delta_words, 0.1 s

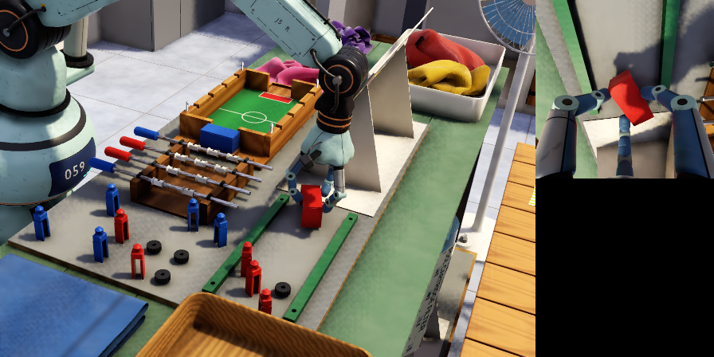R 135 660 1032, -7 100 0, -50 -4 86, 47, tips 0 -30 146, 30 17 147, -26 15 146. Base. Camera 726, 3 52 85, 100 -6 0

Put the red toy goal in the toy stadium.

R up 9 close 15t500504499i493495498m504499499 B500500500
